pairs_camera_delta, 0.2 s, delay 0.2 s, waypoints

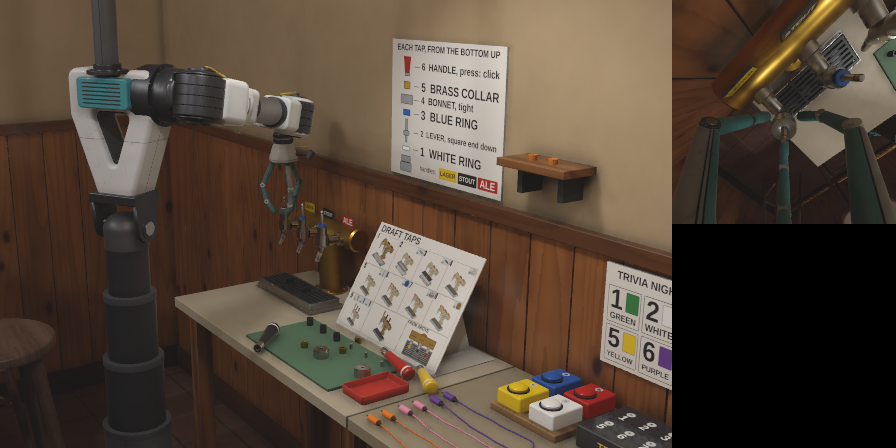R -154 -42 2708, 0 97 25, -64 19 -75, 46, tips 0 -30 199, 25 15 199, -26 15 200. Base. Camera 882, 0 -97 -25

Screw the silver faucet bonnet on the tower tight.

rotation rx=-0.2 ry=-38.6 rz=-9.9 grip=-15 thumb thumb_x=+0 thumb_y=+9 thumb_z=+0 index index_x=-6 index_y=-4 index_z=+0 middle middle_x=+8 middle_y=-5 middle_z=+0 | base forward=+0 left=+0 turn_left=+0.0
